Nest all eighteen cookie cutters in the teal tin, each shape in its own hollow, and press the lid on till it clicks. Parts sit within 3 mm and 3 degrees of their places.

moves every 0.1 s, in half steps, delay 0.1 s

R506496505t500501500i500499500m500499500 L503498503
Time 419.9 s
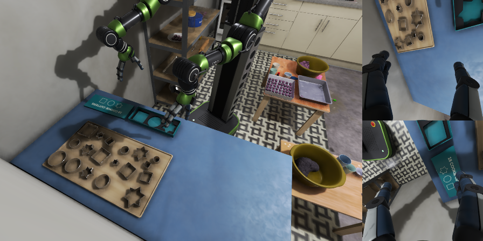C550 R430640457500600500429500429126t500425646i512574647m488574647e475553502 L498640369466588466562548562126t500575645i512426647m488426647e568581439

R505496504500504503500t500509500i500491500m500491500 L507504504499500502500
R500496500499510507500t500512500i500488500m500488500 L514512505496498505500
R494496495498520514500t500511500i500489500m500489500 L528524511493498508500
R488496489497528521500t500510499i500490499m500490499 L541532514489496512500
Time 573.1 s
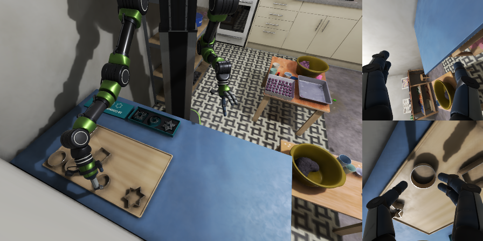C550 R412686320500600500459500591062t500460645i512539647m488539647e425618420 L570666413518532407494595531126t500575645i512426647m488426647e544644543

hold
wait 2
R500500503t500495500i500505500m500505500
R500504503
R500512503i500505500
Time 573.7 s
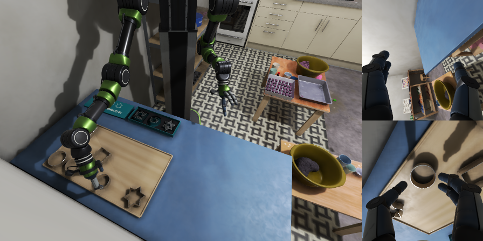C550 R412686321500600500459500591066t500458646i512541647m488541647e425618420 L570666413518532407494595531126t500575645i512426647m488426647e544644543

R502520501502498501500
R502530501
R502532501m500501500
R500528503500500500500
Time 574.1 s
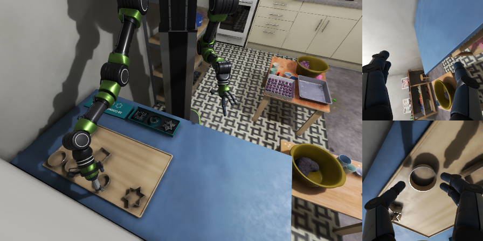C550 R412690320500600500459500591071t500455645i512544647m488543647e425617419 L570666413518532407494595531126t500575645i512426647m488426647e544644543

R500518503
hold
hold
hold
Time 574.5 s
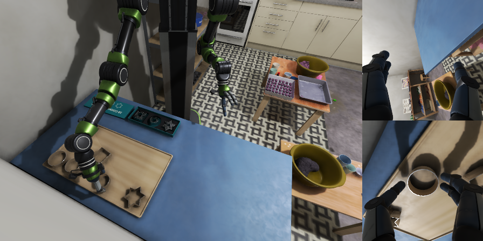C550 R412693320500600500459500591072t500455645i512544647m488544647e425615418 L570666413518532407494595531126t500575645i512426647m488426647e544644543

hold
Rt500505500i500495500m500495500
hold
Rt500505500i500495500m500495500
Rt500505500i500495500m500495500
Rt500505500i500495500m500495500
Rt500501500i500495500m500499500
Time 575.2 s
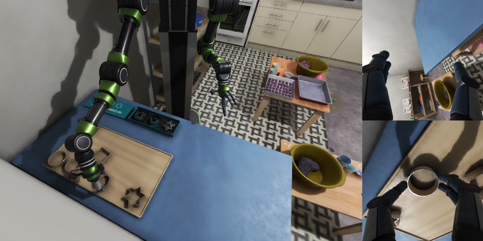C550 R412693320500600500459500591060t500461646i512538647m488538647e425615418 L570666413518532407494595531126t500575645i512426647m488426647e544644543

Rt500501500i500499500m500499500
Rt500505499i500497499m500496499
Rt500508499i500496500m500495500
hold
Ri500495499m500494499
Rt500507499i500494499
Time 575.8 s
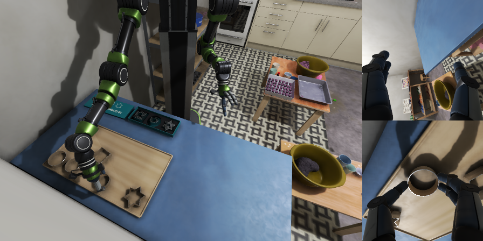C550 R412693320500600500459500591058t500462645i512537647m488538647e425615418 L570666413518532407494595531126t500575645i512426647m488426647e544644543

hold
hold
R503482503
R503462505
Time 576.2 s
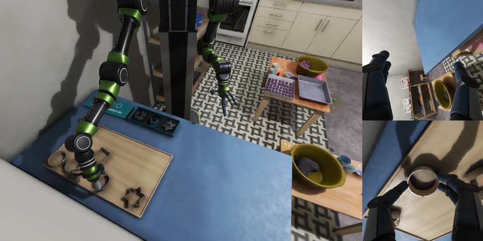C550 R412693320500600500459500591058t500462645i512537646m488538646e425615418 L570666413518532407494595531126t500575645i512426647m488426647e544644543

R510434516
R519414536
R538424568
R555444598
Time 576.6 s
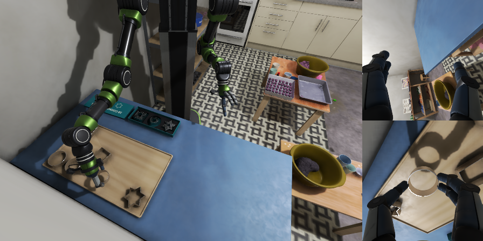C550 R414683323500600500459500591058t500462645i512537646m488538646e426621422 L570666413518532407494595531126t500575645i512426647m488426647e544644543

R566472619501498498500
R572488627
R574496628
R575500630
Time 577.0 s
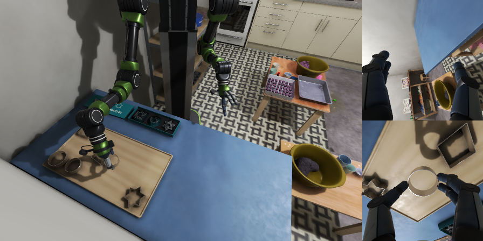C550 R424678342500600499458501591058t500462645i512537646m488538646e432638439 L570666413518532407494595531126t500575645i512426647m488426647e544644543

R575500630503498500500
R574500631
R572500630
R574500628501498498500
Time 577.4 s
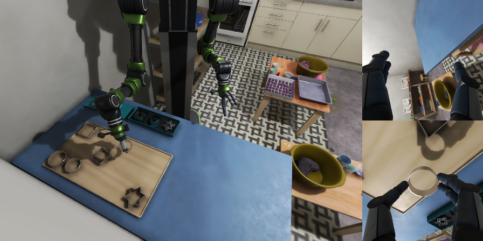C550 R435678363500600500457500590058t500462645i512537646m488538646e438649457 L570666413518532407494595531126t500575645i512426647m488426647e544644543

R574500628
R574500628
R574502628500498500500
R572502630
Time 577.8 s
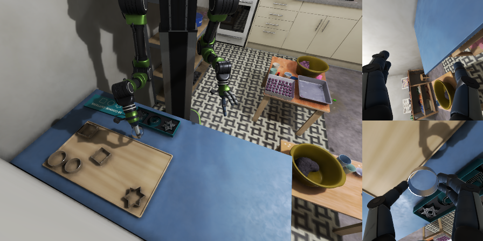C550 R446678384500600499457501590058t500462645i512537646m488538646e442655477 L570666413518532407494595531126t500575645i512426647m488426647e544644543

R572504630
R571506626501498498500
R561520609
R548532588
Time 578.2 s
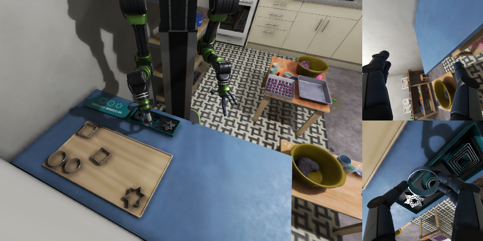C550 R458679405500600499456501590058t500462645i512537646m488538646e443656498 L570666413518532407494595531126t500575645i512426647m488426647e544644543

R531536556
R515528529
R506518511
hold
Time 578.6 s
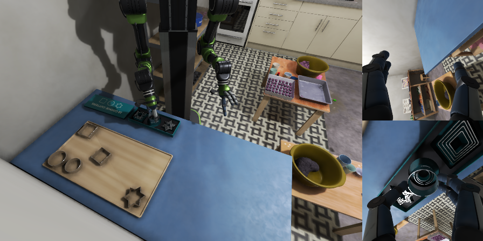C550 R462684414500600499456501590058t500462645i512537646m488538646e440655510 L570666413518532407494595531126t500575645i512426647m488426647e544644543

hold
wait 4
R498500499
hold
hold
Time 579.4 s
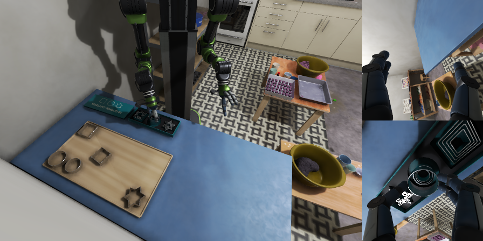C550 R463684414501600500456501590058t500462645i512537646m488538646e440655511 L570666413518532407494595531126t500575645i512426647m488426647e544644543

hold
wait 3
R497508503
R495518503
R495526503502500501500
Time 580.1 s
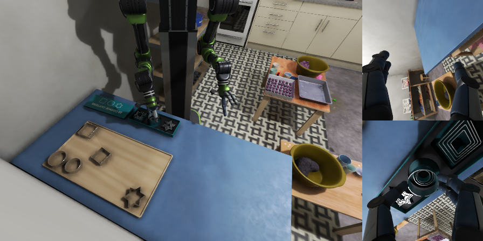C550 R462685414501600500456501590058t500462645i512537646m488538646e440655511 L570666413518532407494595531126t500575645i512426647m488426647e544644543

R496530502
R497532503
R499532502
R500524500
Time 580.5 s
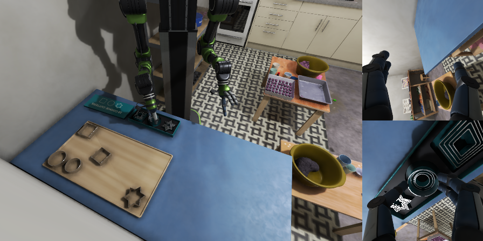C550 R462690414500600500456500590058t500462645i512537646m488538646e440654512 L570666413518532407494595531126t500575645i512426647m488426647e544644543

R500516500
hold
hold
hold
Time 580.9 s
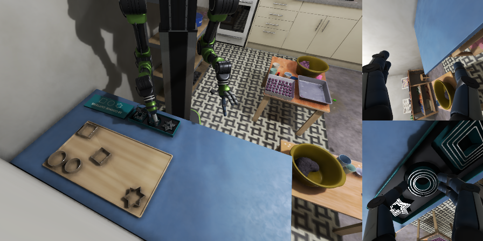C550 R462693414500600500456500590058t500462645i512537646m488538646e440654513 L570666413518532407494595531126t500575645i512426647m488426647e544644543

hold
Rt500503500i500497500m500497500
Rt500500501i500499500m500499500
Rt500499500i500502500m500502500
Rt500498500i500503500m500503500
Rt500497499i500504500m500504500
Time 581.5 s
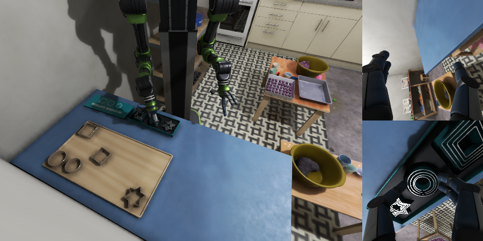C550 R462693414500600500456500590061t500461646i512538647m488539646e440654513 L570666413518532407494595531126t500575645i512426647m488426647e544644543

Rt500492500i500508500m500508500
Rt500491500i500509500m500508500
hold
hold
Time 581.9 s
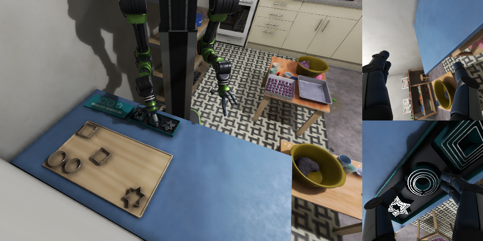C550 R462693414500600500456500590078t500452646i512547647m488547646e440654513 L570666413518532407494595531126t500575645i512426647m488426647e544644543

hold
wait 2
R500490503
R500474503
R491452492500496500500
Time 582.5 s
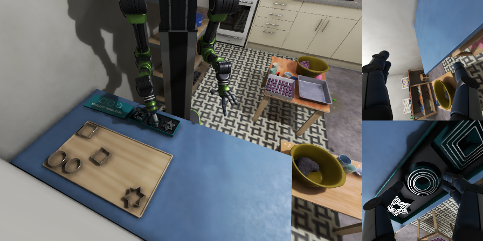C550 R462692414500600500456500590080t500451646i512548647m488548646e440654513 L570666413518532407494595531126t500575645i512426647m488426647e544644543

R473428473499490502500
R447426451500484500500
R423442427500480500500
R405468411500476500500
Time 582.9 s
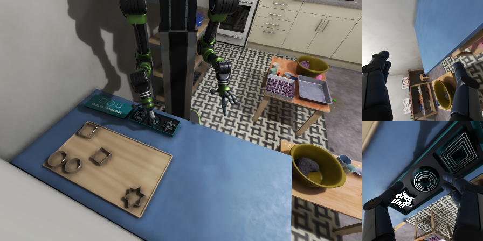C550 R455681408500600500449500586080t500451646i512548647m488548646e442656503 L570666413518532407494595531126t500575645i512426647m488426647e544644543

R396486403500474500500
R391494399500474500500
R391496399500474500500
R391498399499474502500
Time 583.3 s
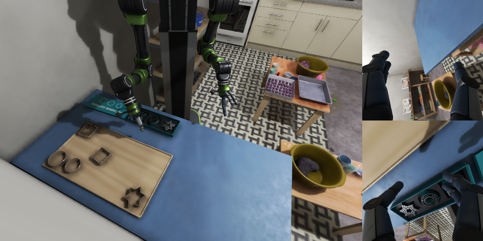C550 R438679391500600500437500578080t500451646i512548647m488548646e441656483 L570666413518532407494595531126t500575645i512426647m488426647e544644543

R391498399499474502500
R391498399497474500500
R393496401498474499500
R393498401498474499500
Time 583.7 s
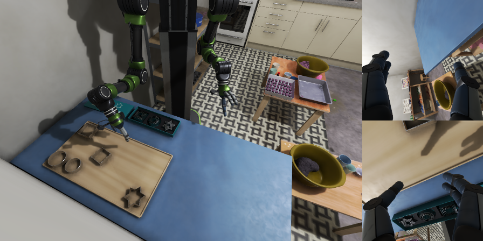C550 R423680376500600500428500569080t500451646i512548647m488548646e435652468 L570666413518532407494595531126t500575645i512426647m488426647e544644543

R393500401499476502500
R401510410499478502500
R416524423499484502500
R441532446499490502500
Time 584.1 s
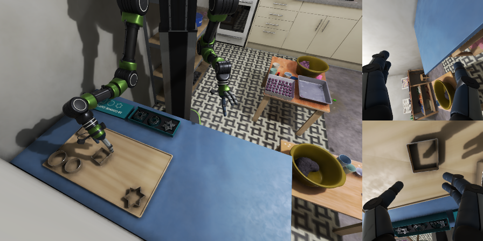C550 R406681359501600501419500558080t500451646i512548647m488548646e425643449 L570666413518532407494595531126t500575645i512426647m488426647e544644543

R465530470
R486520488
hold
hold
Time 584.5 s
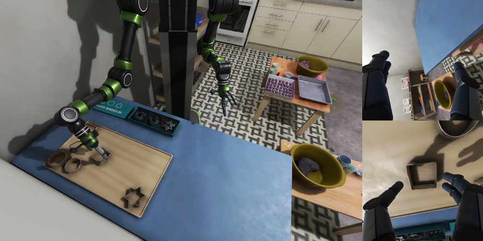C550 R400686353500600500417500556080t500451646i512548647m488548646e420637442 L569666413518532407494595531126t500575645i512426647m488426647e544644543

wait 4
R503498503
hold
hold
R502508501500498500500
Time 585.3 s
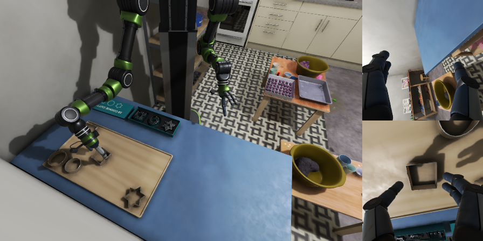C550 R401686354500600500417500556080t500451646i512548647m488548646e420638442 L570666413518532407494595531126t500575645i512426647m488426647e544644543

R503518500500496500500
R503530500
R502536501
R503530503
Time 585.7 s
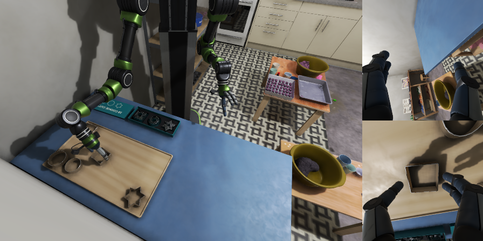C550 R401689353500600500416500555080t500451646i512548647m488548646e420637442 L570666413518532407494595531126t500575645i512426647m488426647e544644543

R503520503
R502508501
hold
hold
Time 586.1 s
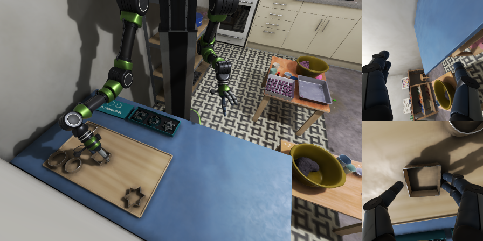C550 R401693353500600500416500554080t500451646i512548647m488548646e420638442 L570666413518532407494595531126t500575645i512426647m488426647e544644543

hold
Rt500505500i500495500m500495500
hold
Rt500505500i500495500m500495500
Rt500505500i500495500m500495500
Rt500505500i500495500m500495500
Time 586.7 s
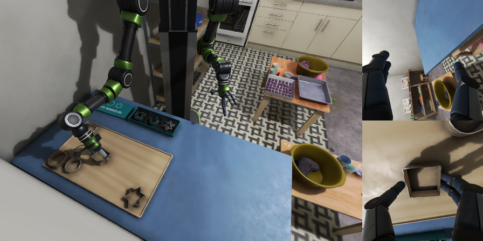C550 R401693353500600500416500555071t500455646i512544647m488544646e420638442 L570666413518532407494595531126t500575645i512426647m488426647e544644543

Rt500505500i500495500m500495500
Rt500502500i500499500m500499500
Rt500505500i500497500m500497500
Rt500507499i500495500m500495500
hold
Rt500507499i500494499m500494499
Rm500494500
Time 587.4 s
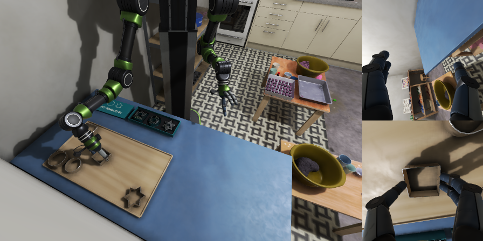C550 R401693353500600500416500555066t500458645i512542647m488542647e420638442 L570666413518532407494595531126t500575645i512426647m488426647e544644543

hold
Ri500494500
hold
hold
R500484503
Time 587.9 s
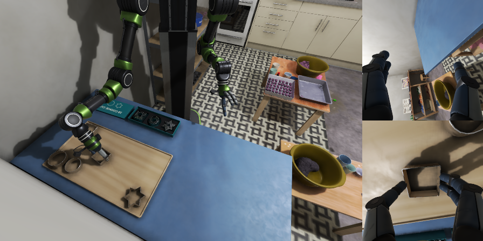C550 R401693353500600500416500555066t500458645i512541647m488541647e420638442 L570666413518532407494595531126t500575645i512426647m488426647e544644543

R502464504
R510436516
R519416533500498500500
R538424566500494500500
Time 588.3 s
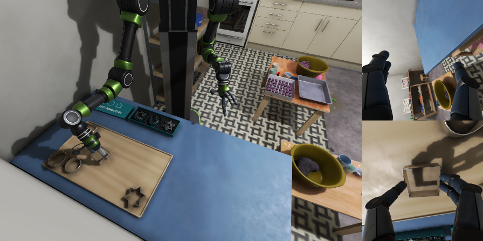C550 R401688354500600500416500555066t500458645i512541647m488541647e421638443 L570666413518532407494595531126t500575645i512426647m488426647e544644543

R554444593500492500500
R567472615500492500500
R570488623501492498500
R572496627501490498500
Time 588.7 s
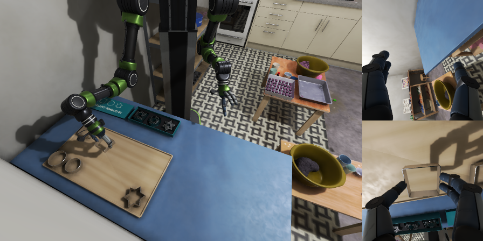C550 R409678369500600499414500551066t500458645i512541647m488541647e427647457 L570666413518532407494595531126t500575645i512426647m488426647e544644543

R572498627501490498500
R572500627503490500500
R572500627503492500500
R572500627503492500500
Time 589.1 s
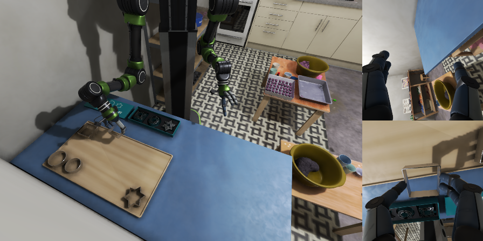C550 R419678387500600499412501547066t500458645i512541647m488541647e433653470 L570666413518532407494595531126t500575645i512426647m488426647e544644543

R572500627501492498500
R572504627501490498500
R570508623500492500500
R561522607500494500500
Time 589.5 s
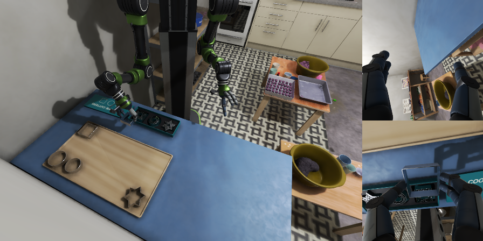C550 R430678408500600499410500543066t500458645i512541647m488541647e441656490 L570666413518532407494595531126t500575645i512426647m488426647e544644543

R548534585501496498500
R529534552
R514528526
R505516510
